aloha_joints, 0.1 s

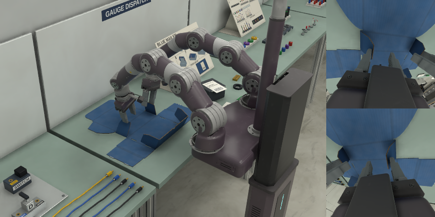R joints -5 54 14 63 21 50 -12, 571 -80 85, -2 28 -96, 6 -96 -28, 53. L joints -7 50 18 67 22 45 -6, 562 71 85, 2 -27 -96, 6 -96 27, 51. Torso joints 734. Base. Camera -586 1309 1174, 52 -67 -53, -79 -62 2
[-0.116, 0.869, 0.318, 1.165, 0.392, 0.777, -0.106, 0.55, -0.092, 0.947, 0.252, 1.097, 0.369, 0.874, -0.210, 0.56, 0.734, 0.000, 0.000, 0.000]

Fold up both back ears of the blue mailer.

[-0.068, 0.733, 0.333, 1.278, 0.289, 0.794, -0.076, 0.89, -0.043, 0.817, 0.269, 1.201, 0.270, 0.885, -0.193, 0.89, 0.734, 0.000, 0.000, 0.000]
